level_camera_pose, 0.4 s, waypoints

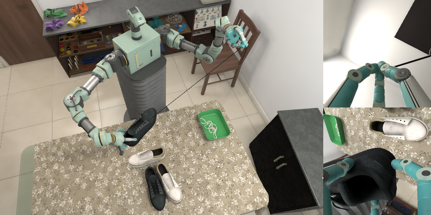R -231 1213 506, 44 83 34, -90 40 19, 82, tips 0 -55 146, 38 15 146, -46 21 147. L 378 681 765, 21 -25 -94, -77 55 -32, 0, tips 0 9 150, 2 -1 147, -8 2 148. Base. Camera 1564, -1 85 52, 100 1 0
R442803377544583534410540519082t500500500i500500500m500500500 L595670441521475406423555468000t500500500i500500500m500500500 B500500500

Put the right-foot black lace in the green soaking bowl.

R442803377544583534410540519067t499529495i493496499m529476490 L595670441522475406423555467043t500467479i469517471m535514471
